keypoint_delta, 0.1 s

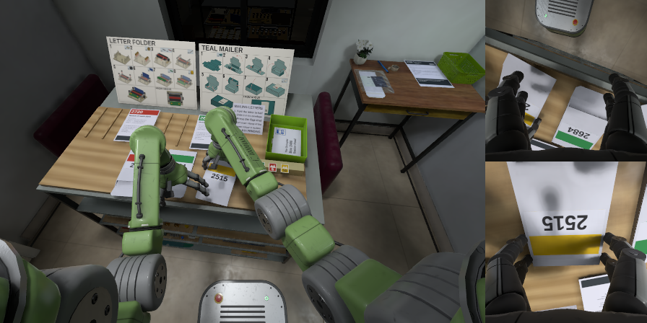R -77 682 447, -6 100 1, -97 -6 25, 115, tips 19 -67 147, 18 65 147, -18 65 147, -18 -66 147. L -196 645 316, 14 99 -8, -97 13 -19, 126, tips 18 75 147, 18 -74 146, -18 -74 147, -18 74 147. Base. Head 0 55. Camera 726, 0 82 57, 100 0 0

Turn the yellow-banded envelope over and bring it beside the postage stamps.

R521475496447513513481477502t499507501i499484503m499483503r499519503 L468490530555520517543457497t500500500i500501500m500500500r500500500 B500500500
